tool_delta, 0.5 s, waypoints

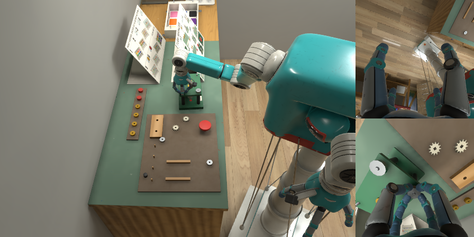R -35 1046 1042, 0 100 1, -100 0 6, 19, tips 0 -15 122, 13 0 122, 0 18 123, -20 0 123. L 276 658 263, 0 100 0, -88 0 48, 126, tips 0 73 123, 73 0 123, 0 -73 123, -73 0 123. Base. Camera 1165, -4 77 64, 100 6 0

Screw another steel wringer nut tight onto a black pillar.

R498502498500499603485t500517490i476500484m498472481r530500481 L500501500 B499500500
